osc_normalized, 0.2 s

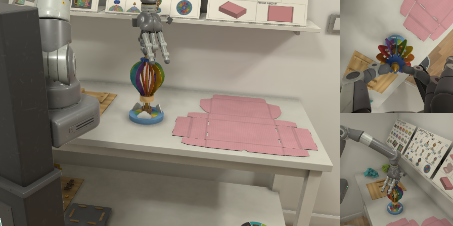R 586 29 276, 1 -1 -100, -59 -81 0, 27, tips 0 -26 158, 30 125 157, 0 24 160, -30 125 157. Base. Camera -609 -752 666, 80 45 -41, 51 -86 5

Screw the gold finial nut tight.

[0.005, -0.003, 0.001, 0.001, 0.002, 0.621, 0.65, 0.000, 0.000, 0.000, 0.000, 0.000, 0.000, 0.000, 0.000, 0.000, 0.000, 0.000, 0.000, 0.000, 0.000, 0.000]
